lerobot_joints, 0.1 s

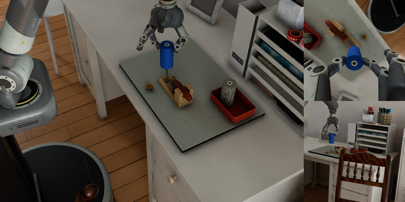R joints 24 23 30 96 -34 76 -152, 599 0 201, 0 0 -100, -77 64 0, 42, tips 0 -34 175, 30 95 177, 0 31 177, -30 95 176. Torso joints 623. Base. Camera 179 -978 1051, 23 64 -73, 93 -36 -2
{"j1.pos": 24.0, "j2.pos": 22.6, "j3.pos": 30.2, "j4.pos": 96.3, "j5.pos": -33.7, "j6.pos": 76.1, "j7.pos": -152.3, "grip.pos": 27, "thumb_x.pos": 0.0, "thumb_y.pos": -33.8, "thumb_z.pos": 175.1, "index_x.pos": 30.3, "index_y.pos": 94.5, "index_z.pos": 176.7, "middle_x.pos": 0.0, "middle_y.pos": 31.1, "middle_z.pos": 176.9, "ring_x.pos": -30.3, "ring_y.pos": 94.8, "ring_z.pos": 176.2, "t1.pos": 622.8, "forward.pos": 0.0, "left.pos": 0.0, "turn_left.pos": 0.0}

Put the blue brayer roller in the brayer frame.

{"j1.pos": 23.6, "j2.pos": 24.6, "j3.pos": 29.8, "j4.pos": 98.7, "j5.pos": -33.3, "j6.pos": 71.1, "j7.pos": -149.6, "grip.pos": 18, "thumb_x.pos": 0.0, "thumb_y.pos": -2.4, "thumb_z.pos": 163.1, "index_x.pos": 30.3, "index_y.pos": 94.4, "index_z.pos": 176.8, "middle_x.pos": 0.0, "middle_y.pos": -15.9, "middle_z.pos": 154.8, "ring_x.pos": -30.3, "ring_y.pos": 94.7, "ring_z.pos": 176.3, "t1.pos": 622.9, "forward.pos": 0.0, "left.pos": 0.0, "turn_left.pos": 0.0}
